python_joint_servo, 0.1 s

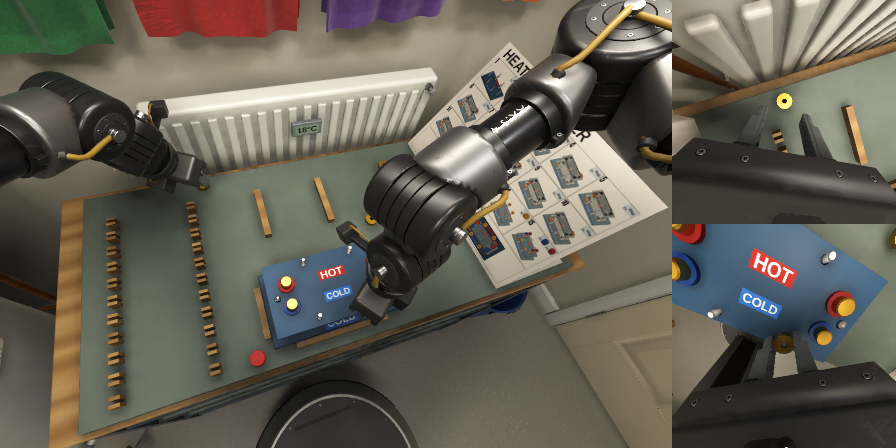R joints 87 9 -114 120 -70 -15 161, 368 -89 103, 0 0 -100, 61 -79 0, 25. L joints 81 18 -108 58 -45 -2 102, 712 166 85, 35 -21 -92, -51 -86 0, 46. Torso joints 817. Base. Camera 267 73 638, 42 -25 -87, -32 -94 12
right.servo_j([1.519, 0.162, -1.983, 2.100, -1.227, -0.255, 2.818])
right.gripper.move(0.025)
left.servo_j([1.408, 0.307, -1.881, 1.020, -0.780, -0.039, 1.787])
left.gripper.move(0.046)
torso.move(0.817)
base.move(0.000, 0.000, 0.000)

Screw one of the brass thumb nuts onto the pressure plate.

right.servo_j([1.517, 0.164, -1.984, 2.098, -1.226, -0.257, 2.814])
right.gripper.move(0.036)
left.servo_j([1.408, 0.305, -1.881, 1.018, -0.780, -0.038, 1.787])
